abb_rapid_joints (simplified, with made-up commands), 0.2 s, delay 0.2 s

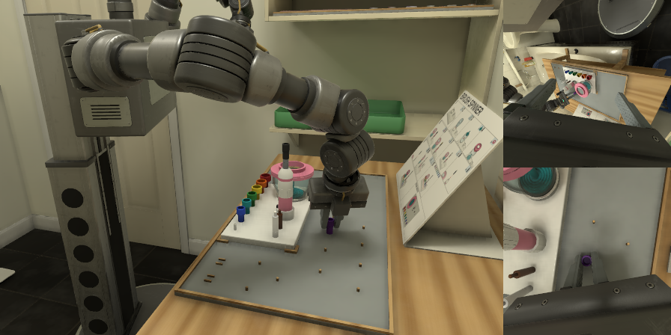R joints 97 46 -121 84 -49 28 -141, 562 -325 37, -3 42 -91, 100 7 0, 17. L joints 160 -17 146 140 71 34 157, 340 136 331, -6 -59 -80, 51 67 -53, 110. Torso joints 690. Base. Camera 420 -1072 440, -3 94 -35, 100 3 -2
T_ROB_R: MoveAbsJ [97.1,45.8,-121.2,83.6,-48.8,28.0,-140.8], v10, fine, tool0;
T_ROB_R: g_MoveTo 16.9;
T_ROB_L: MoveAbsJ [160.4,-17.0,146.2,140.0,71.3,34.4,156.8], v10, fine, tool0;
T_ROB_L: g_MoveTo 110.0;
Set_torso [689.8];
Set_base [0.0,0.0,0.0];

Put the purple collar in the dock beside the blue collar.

T_ROB_R: MoveAbsJ [99.5,47.0,-120.8,86.0,-50.5,28.1,-139.9], v50, fine, tool0;
T_ROB_R: g_MoveTo 10.9;
T_ROB_L: MoveAbsJ [160.4,-17.0,146.2,140.1,71.3,34.4,156.7], v10, fine, tool0;
